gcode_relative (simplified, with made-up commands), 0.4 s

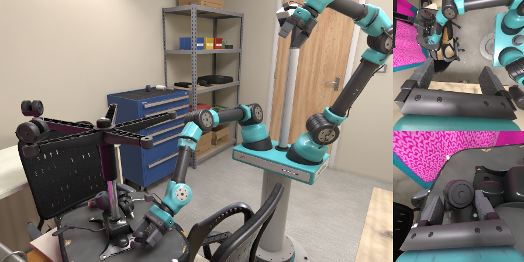R 941 -82 781, 89 -4 -46, -4 -100 -1, 65. L 332 118 1438, 24 -45 -86, -91 20 -36, 94. Camera 1364 525 1415, -71 -62 -32, -66 76 0

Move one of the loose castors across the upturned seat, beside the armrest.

T1 G91 G1 X-49.9 Y9.9 Z-1.0 A12.5 B0.5 C-10.6 S55.1
